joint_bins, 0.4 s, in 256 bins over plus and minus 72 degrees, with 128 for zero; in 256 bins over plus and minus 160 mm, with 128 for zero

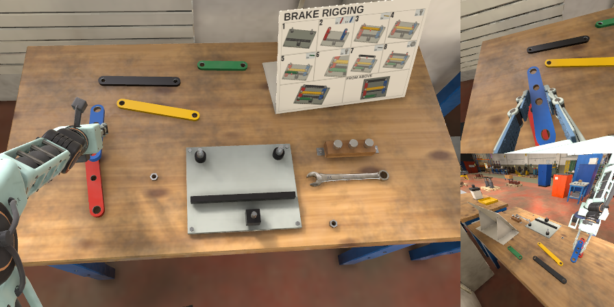R joints -2 32 -4 113 -139 2 -36, 644 -25 931, 59 -6 -81, -10 -99 0, 35. Torso joints 362. Base. Camera 132 -231 1812, 38 -14 -91, -23 -97 5

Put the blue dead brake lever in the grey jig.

143 125 122 122 126 107 117 0 128 128 128 128
